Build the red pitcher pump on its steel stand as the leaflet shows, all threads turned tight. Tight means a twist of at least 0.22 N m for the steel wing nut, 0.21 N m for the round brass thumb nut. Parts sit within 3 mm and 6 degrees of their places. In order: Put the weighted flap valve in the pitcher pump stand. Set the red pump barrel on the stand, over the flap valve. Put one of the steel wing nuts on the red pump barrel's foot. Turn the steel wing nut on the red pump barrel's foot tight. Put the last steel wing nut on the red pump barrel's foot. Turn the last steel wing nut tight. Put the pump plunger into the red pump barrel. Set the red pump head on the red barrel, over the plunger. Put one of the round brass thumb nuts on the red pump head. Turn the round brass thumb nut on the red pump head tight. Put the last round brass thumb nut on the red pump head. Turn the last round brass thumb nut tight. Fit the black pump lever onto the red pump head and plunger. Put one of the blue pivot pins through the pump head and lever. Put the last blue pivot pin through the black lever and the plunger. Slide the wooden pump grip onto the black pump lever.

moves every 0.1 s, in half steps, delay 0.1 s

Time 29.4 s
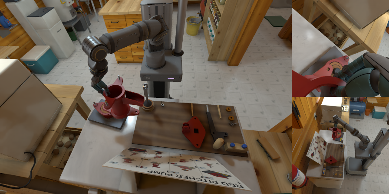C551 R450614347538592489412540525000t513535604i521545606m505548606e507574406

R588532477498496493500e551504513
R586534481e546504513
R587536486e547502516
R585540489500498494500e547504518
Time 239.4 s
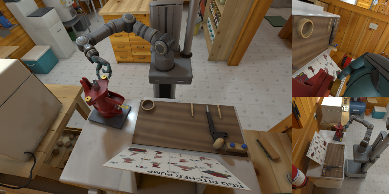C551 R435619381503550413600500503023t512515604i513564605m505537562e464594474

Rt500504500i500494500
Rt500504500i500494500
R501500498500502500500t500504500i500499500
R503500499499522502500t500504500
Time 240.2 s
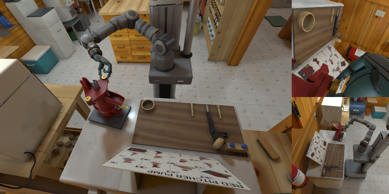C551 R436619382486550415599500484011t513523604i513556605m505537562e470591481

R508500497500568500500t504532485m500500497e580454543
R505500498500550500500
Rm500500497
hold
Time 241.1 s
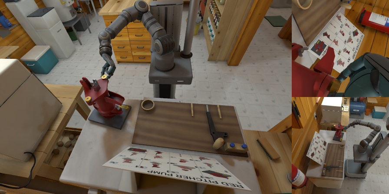C551 R436619381453550428584500446010t512523604i513555605m505537555e484583489

Re524448471
Re528438459
Re531436452
R498498499499504502500e534438451
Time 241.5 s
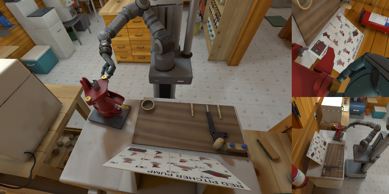C551 R436619381453550428584500446011t512523604i513555605m505538553e486576485

R499498497499522502500
R501498496499544502500
R504498495500560500500
R503498493500568500500e563480509
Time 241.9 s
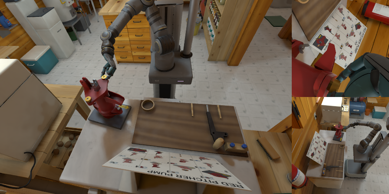C551 R437619381443550435576500435011t512523604i513555605m505538553e493568480

R503500493500566500500e551486506
R501500496500548500500
hold
hold
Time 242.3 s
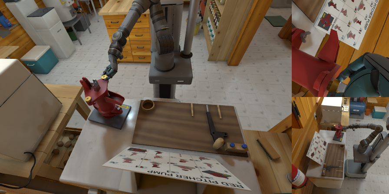C551 R437619381425550456550500414011t512523604i513555605m505538553e501566481

R499500502500504500500
hold
hold
hold
Rt504519494i503482494
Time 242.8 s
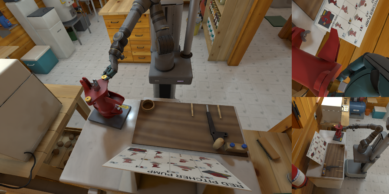C551 R437619381424550458548500412011t512523604i513555605m505538553e502566482

Rt500502500i500498500
Rt500499500i500501500
Rt500499500i499501500
R496500499t500498500i500501500
Rt500497500i500501500
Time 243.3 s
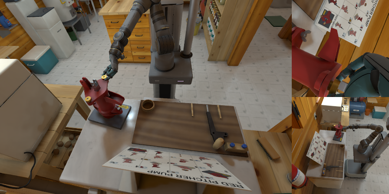C551 R437619381424550459548500412014t511521605i513558605m505538553e502566482

Rt501492500i500506500m500499503
Rt501494500i500508500m500500505
Rm500500505
Ri500501500m500500505
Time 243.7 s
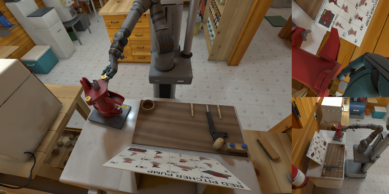C551 R436619381424550459548500412023t512515605i513565606m505537557e502566482

R499500497500494500500i500498500m500499504
R498500499500480500500m500499503
R495498502501460503500m500500502e476504495
R492498505501436503500
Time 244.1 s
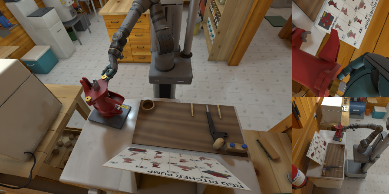C551 R436619381426550454553500415023t512514605i513564606m505536561e502566481

R488498508502416501500t500501500e419530493
R488500508500402500500e384560495
R488502508503398499500e363592495
R487506506503400499500e356610480
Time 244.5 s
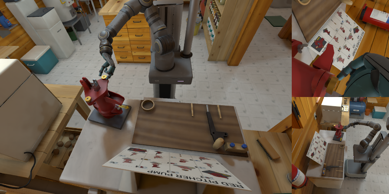C551 R436618381455548425586501449023t512515605i513564606m505537562e491570480

R487510506504412500500e373610463
R490510503504430500500e402592454
R494508500503452499500e438564461
R498502499e466534477
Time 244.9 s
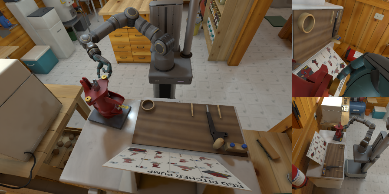C551 R435619382496550413600501495023t512515605i513564606m505537562e469587476

Re486514491
hold
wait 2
Rt500505500i499495500
hold
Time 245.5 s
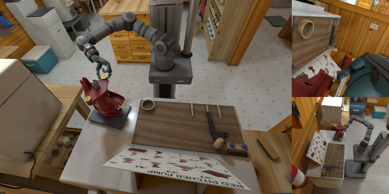C551 R435619382502550413600500503023t512515605i513564606m505537562e465591473

Rt501505500i500494500
Rt500505500i500494500
Rt500504500i500499500
Rt500505500
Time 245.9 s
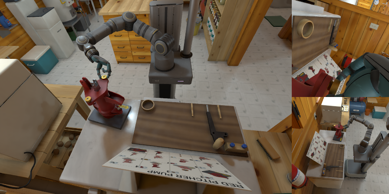C551 R435619382502550413600500503015t513521605i513559606m505537562e465591473

Rt500505500
Rt500505499i501490498
Rt501517494i503477493m500500498
Rt503528487i505467485m500500497
R501500498500508500500t504532485i507465483
R503500499500526500500t504532485m500500497
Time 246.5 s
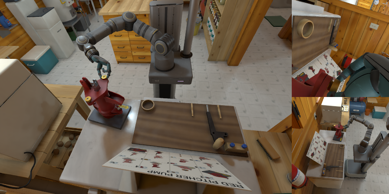C551 R435619382502550413600500502010t513525604i513557605m505537560e465591473

R505500498500542500500t503531485i506465483
R507500498502554501500m500500497
R506500496502558501500e560478561
R506500496500560500500
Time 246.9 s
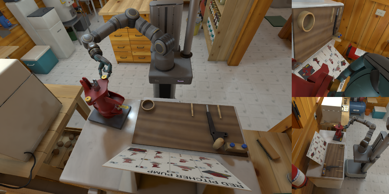C551 R436619382486550415599500484009t512525604i513556605m505537557e471588480

R503500497499552502500t505533484i506467484m500500498
R501500498499534502500
hold
Rt507533483i506468484m500501498
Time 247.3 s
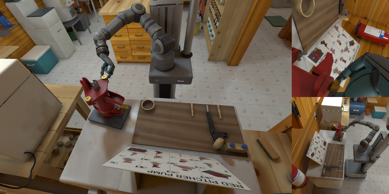C551 R436619382462550422590501457010t511524605i513556605m505537555e479585487

hold
hold
Re506490496
Re514470486
